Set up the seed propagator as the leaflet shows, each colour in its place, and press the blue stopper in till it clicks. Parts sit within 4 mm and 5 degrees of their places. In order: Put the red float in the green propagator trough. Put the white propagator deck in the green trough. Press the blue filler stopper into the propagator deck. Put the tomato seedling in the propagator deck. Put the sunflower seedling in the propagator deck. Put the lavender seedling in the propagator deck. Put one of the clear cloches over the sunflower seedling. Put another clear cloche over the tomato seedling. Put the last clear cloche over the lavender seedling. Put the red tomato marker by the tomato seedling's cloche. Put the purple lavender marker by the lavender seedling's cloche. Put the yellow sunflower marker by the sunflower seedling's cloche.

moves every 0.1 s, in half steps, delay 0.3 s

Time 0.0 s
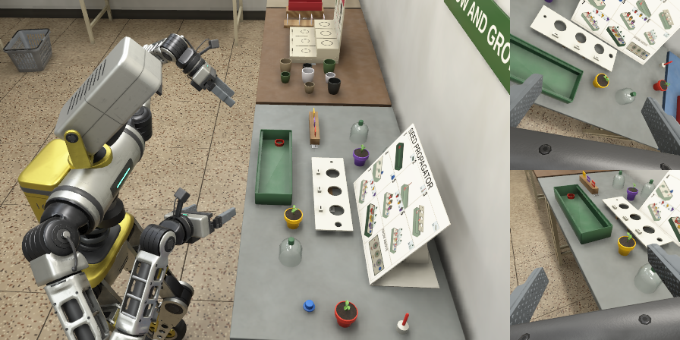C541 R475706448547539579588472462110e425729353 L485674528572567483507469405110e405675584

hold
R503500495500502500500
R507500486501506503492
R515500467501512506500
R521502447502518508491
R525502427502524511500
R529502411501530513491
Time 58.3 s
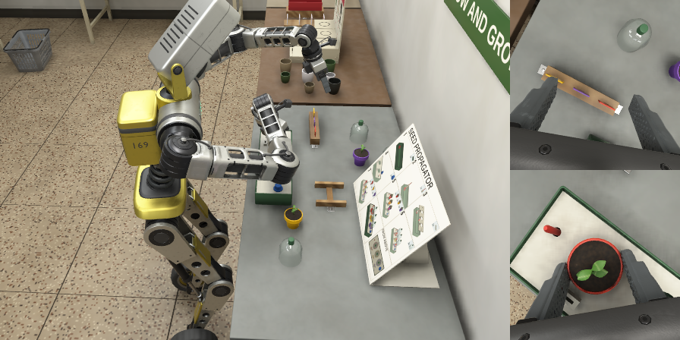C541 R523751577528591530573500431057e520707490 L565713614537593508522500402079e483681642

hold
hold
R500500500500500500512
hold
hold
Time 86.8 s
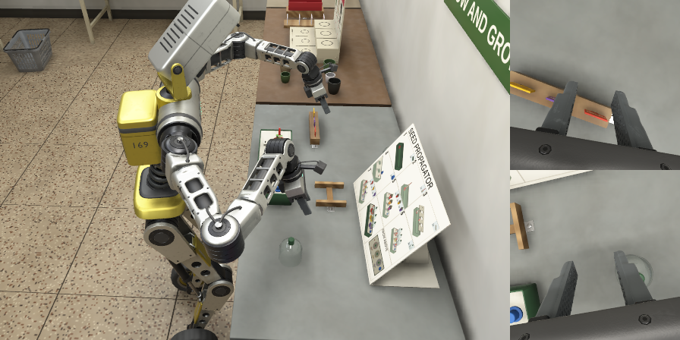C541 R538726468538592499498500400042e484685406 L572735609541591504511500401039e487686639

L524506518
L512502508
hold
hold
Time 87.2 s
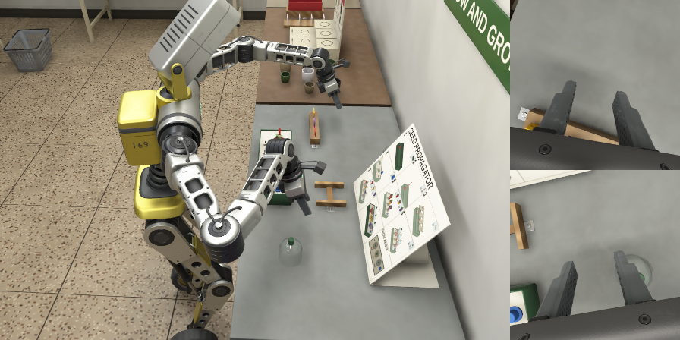C541 R538726468538593499498500400042e484685406 L583738619540591504510500401042e491688635

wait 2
B502500496
B506500483
B512500465
R499502497 L505502496 B517499450
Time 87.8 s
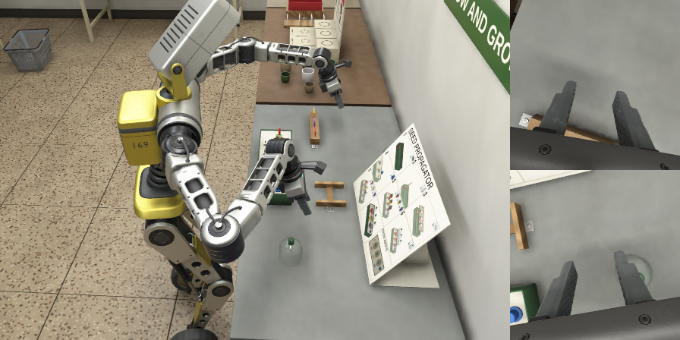C541 R538726468538593499498500400042e484685406 L584738619541591504510500401042e491688635

B521499440
R499500497 L502500497 B522499437
B521499439
B518499448
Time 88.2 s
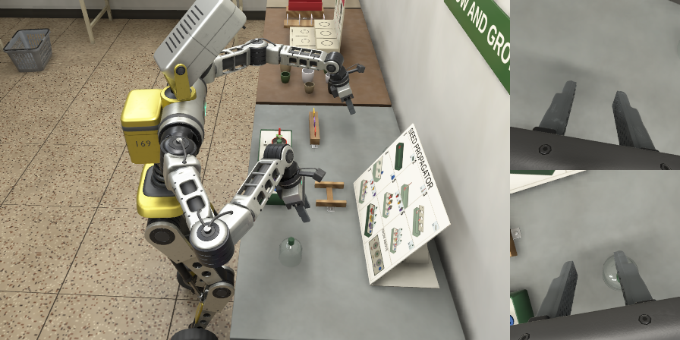C541 R536726457538592495486500401042e473685400 L600738601541591499499499400042e513688625

R500500500 B513499462
L498500503 B507499479
R501500503
L497500505
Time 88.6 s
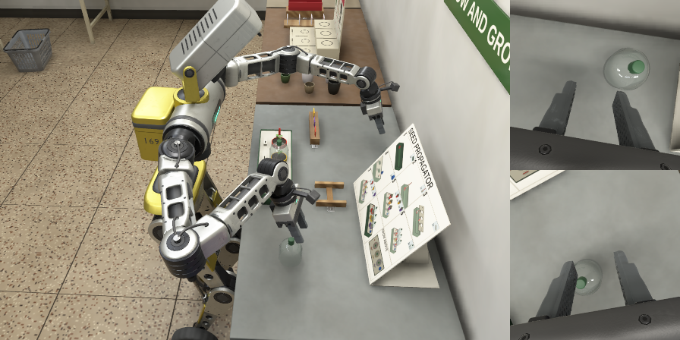C541 R532726441536593489471500404042e462685396 L617738574540591493483500401042e533688614

L498500503500500500500
R500500500 L500500500
hold
hold
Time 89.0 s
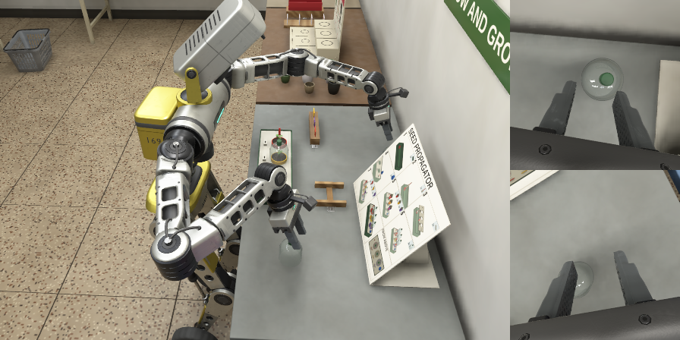C541 R530726438536593488467500405042e459685395 L620738568540591491479500402042e537688611

hold
L503504492500502500500
L507508483
L511518476500504500500
L517528475
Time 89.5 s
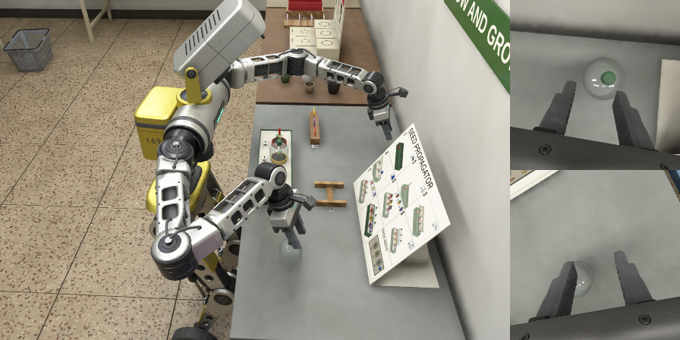C541 R530726438536593488467500405042e460685395 L620738568540591491479500402042e537688611

L516532484
L514532493
L511524498
L508518498
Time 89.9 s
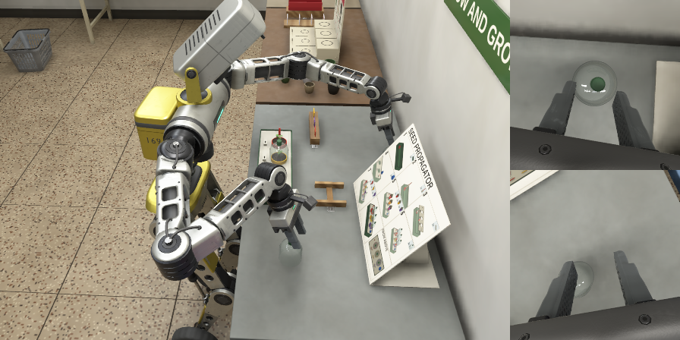C541 R530726438536593488467500405042e460685395 L623741563540591490477500403042e539690606

L504510498
hold
hold
L500500500500500500472
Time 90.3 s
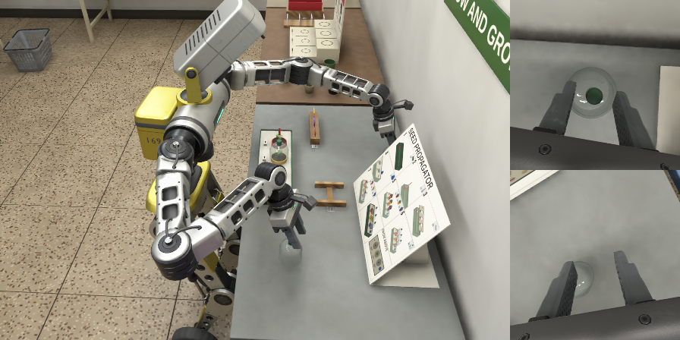C541 R530726438536593488467500405042e460685395 L625747562540591490477500403042e540692602

hold
hold
hold
L500498500
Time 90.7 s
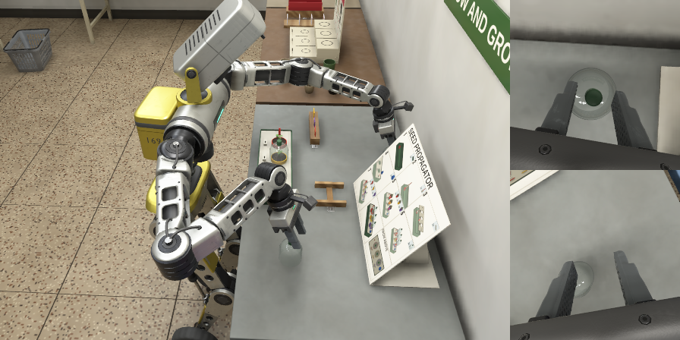C541 R530726438536593488467500405042e460685395 L625748562540591491477500403024e540692602

L498492499500500500496
L496480499
L483466496
L468456490
L447450482
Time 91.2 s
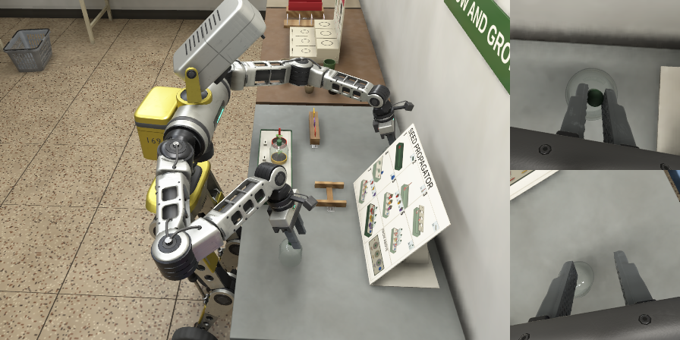C541 R530726438536593488467500405042e460685395 L625747562540591490477500403017e540692602

L432448479
L423450475
Re500502500 L419452474e481474535
L417454473e484472530
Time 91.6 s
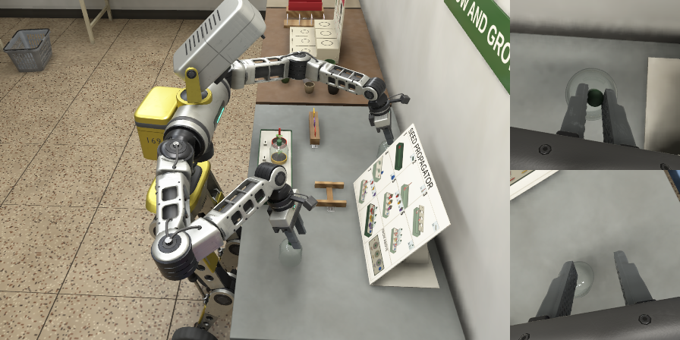C541 R530726438536593488467500405042e460685395 L618738560540591490477500403017e538689608

L417454473
L418454471
L418452471499500502500
L418456471
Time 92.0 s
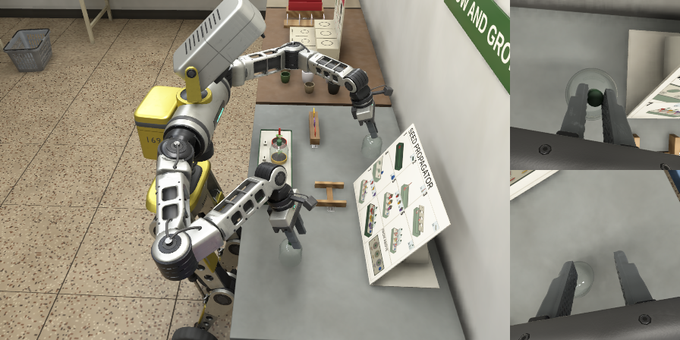C541 R530726438536593488467500405042e460686395 L601727555541591490477500403017e534683616

L423456475
L432462479
L445470482
L463480487
